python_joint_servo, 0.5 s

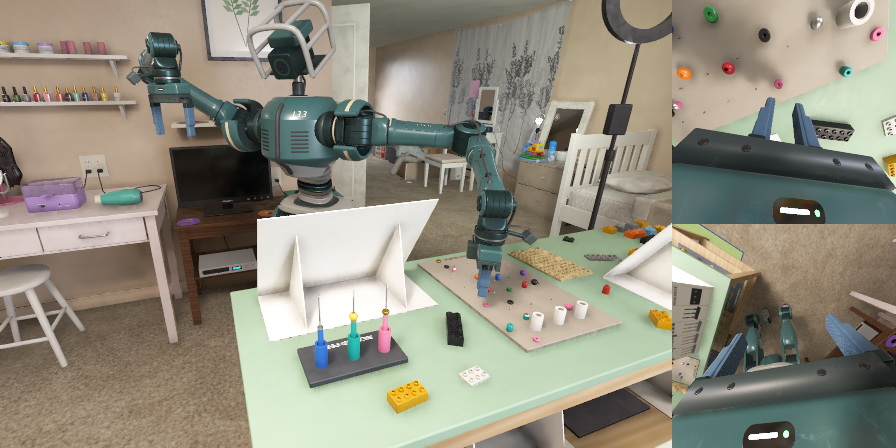R joints 138 43 -107 106 -53 97 -120, 376 -177 404, 0 0 -100, 0 -100 0, 110. L joints 94 105 -115 87 90 -69 -98, 248 638 63, 0 0 -100, 99 17 0, 26. Torso joints 395. Base. Camera 1072 675 504, -83 -43 -35, -46 89 -1
right.servo_j([2.404, 0.752, -1.872, 1.855, -0.923, 1.691, -2.091])
right.gripper.move(0.110)
left.servo_j([1.647, 1.840, -2.004, 1.523, 1.568, -1.208, -1.715])
left.gripper.move(0.026)
torso.move(0.395)
base.move(0.000, 0.000, 0.000)

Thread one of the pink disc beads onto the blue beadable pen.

right.servo_j([2.402, 0.752, -1.873, 1.858, -0.925, 1.688, -2.090])
left.servo_j([1.675, 1.858, -2.047, 1.482, 1.574, -1.190, -1.735])
torso.move(0.397)
